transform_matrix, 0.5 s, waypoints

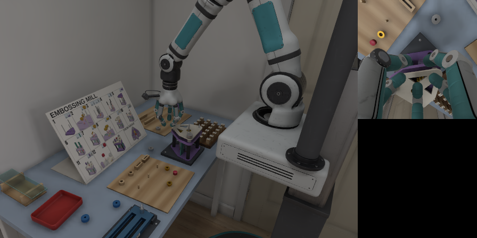R 472 13 180, 0 0 -100, -9 -100 0, 39, tips 0 -28 146, 26 -8 147, 16 22 146, -16 23 146, -26 -9 147. Base. Camera -65 792 686, 47 -75 -46, -83 -55 5
matrix: 0.996 -0.091 0.002 0.472 -0.091 -0.996 -0.002 0.013 0.002 0.002 -1.000 0.180; gripper: 0.039; thumb: 0.000 -0.028 0.146; index: 0.026 -0.008 0.147; middle: 0.016 0.022 0.146; ring: -0.016 0.023 0.146; little: -0.026 -0.009 0.147
base: 0.000 0.000 0.000

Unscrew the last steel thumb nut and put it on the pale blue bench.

matrix: 0.502 -0.865 0.001 0.399 -0.865 -0.502 -0.004 0.000 0.004 0.001 -1.000 0.183; gripper: 0.040; middle: 0.016 0.023 0.146
